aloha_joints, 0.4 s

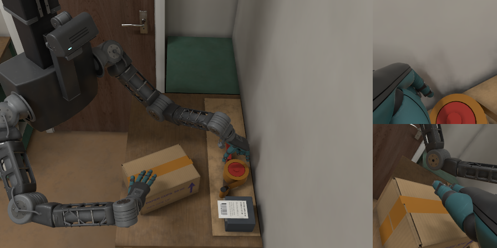R joints 57 26 -46 79 103 -93 -70, 521 -71 158, -10 20 -97, -40 89 23, 29, tips 55 104 75, 27 143 97, 4 154 102, -17 141 102. L joints 42 12 -6 80 -7 -93 43, 680 346 121, 2 -10 -100, -71 -70 6, 61, tips 15 6 124, 15 -97 126, 6 -44 74, -10 -40 66. Torso joints 363. Base. Camera 1059 -529 1398, -39 52 -76, 77 64 5
[0.727, 0.215, -0.098, 1.389, -0.117, -1.622, 0.754, 0.64, 0.015, 0.006, 0.124, 0.015, -0.097, 0.126, 0.006, -0.044, 0.074, -0.010, -0.040, 0.066, 0.989, 0.459, -0.807, 1.371, 1.796, -1.630, -1.219, 0.31, 0.055, 0.104, 0.075, 0.027, 0.143, 0.097, 0.004, 0.154, 0.102, -0.017, 0.141, 0.102, 0.363, 0.000, 0.000, 0.000]

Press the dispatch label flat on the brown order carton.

[0.987, 0.190, -0.145, 0.971, 0.078, -1.700, 1.213, 0.37, 0.015, -0.015, 0.125, 0.015, -0.082, 0.126, 0.006, -0.043, 0.074, -0.010, -0.040, 0.066, 0.989, 0.459, -0.806, 1.370, 1.796, -1.630, -1.221, 0.30, 0.055, 0.104, 0.075, 0.027, 0.142, 0.097, 0.004, 0.154, 0.102, -0.017, 0.144, 0.098, 0.363, 0.000, 0.000, 0.000]
